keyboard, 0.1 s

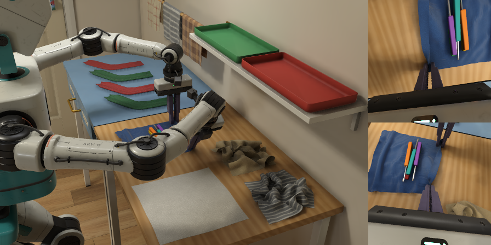R 25 756 1166, -21 85 49, 91 -1 42, 3. L -35 760 1343, 1 100 0, -93 1 -36, 9. Base. Camera 1554, 0 50 87, 100 0 0

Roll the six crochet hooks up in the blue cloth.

L> a1 x3
